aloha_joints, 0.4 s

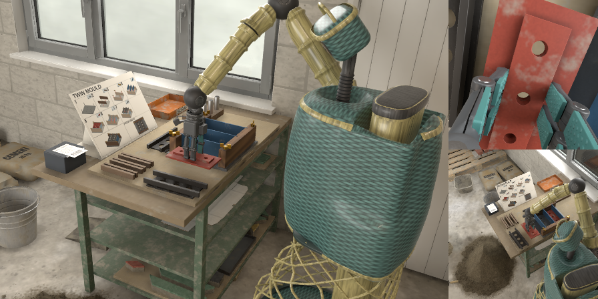R joints 140 1 43 114 -42 -43 56, 583 101 849, 1 0 -100, 20 -98 0, 45. Torso joints 487. Base. Camera -481 1338 1654, 54 -72 -43, -79 -61 5
[2.438, 0.025, 0.743, 1.989, -0.734, -0.744, 0.984, 0.41, 0.487, 0.000, 0.000, 0.000]

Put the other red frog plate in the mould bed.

[2.495, 0.161, 0.737, 1.988, -0.719, -0.864, 0.882, 0.32, 0.487, 0.000, 0.000, 0.000]
